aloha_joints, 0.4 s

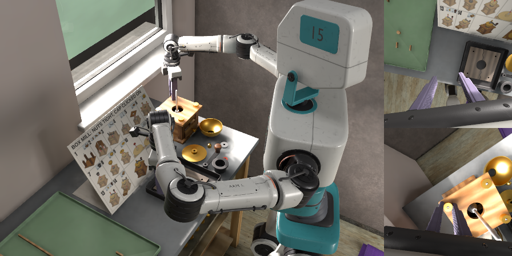R joints 89 46 -92 55 -89 87 158, 578 -424 126, 0 0 -100, -51 86 0, 24. L joints 104 35 -98 102 -79 88 68, 450 139 198, 0 0 -100, 5 -100 0, 61. Torso joints 377. Base. Camera 140 1009 1215, 18 -74 -65, -97 -24 0
[1.815, 0.616, -1.710, 1.774, -1.373, 1.533, 1.194, 0.47, 1.558, 0.804, -1.612, 0.962, -1.553, 1.526, 2.763, 0.18, 0.377, 0.000, 0.000, 0.000]

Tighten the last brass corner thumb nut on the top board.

[1.814, 0.616, -1.710, 1.773, -1.373, 1.533, 1.193, 0.48, 1.554, 0.799, -1.610, 0.953, -1.545, 1.526, 2.758, 0.29, 0.377, 0.000, 0.000, 0.000]
